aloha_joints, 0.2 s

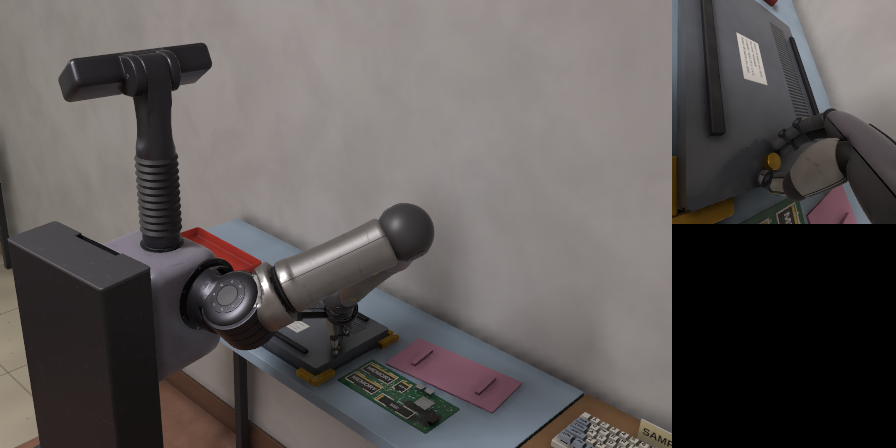R joints 127 38 25 130 28 27 -86, 419 -75 43, 0 0 -100, 83 56 0, 25, tips 12 20 105, 20 58 105, 5 58 105, -9 34 55. Torso joints 745. Base. Camera -711 -957 991, 71 56 -43, 63 -78 3
[2.220, 0.661, 0.439, 2.271, 0.485, 0.464, -1.494, 0.31, 0.012, 0.020, 0.105, 0.020, 0.058, 0.105, 0.005, 0.058, 0.105, -0.009, 0.034, 0.055, 0.745, 0.000, 0.000, 0.000]

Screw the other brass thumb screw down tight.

[2.225, 0.672, 0.432, 2.265, 0.481, 0.426, -1.532, 0.31, 0.013, 0.020, 0.105, 0.020, 0.058, 0.105, 0.005, 0.058, 0.106, -0.009, 0.034, 0.056, 0.745, 0.000, 0.000, 0.000]
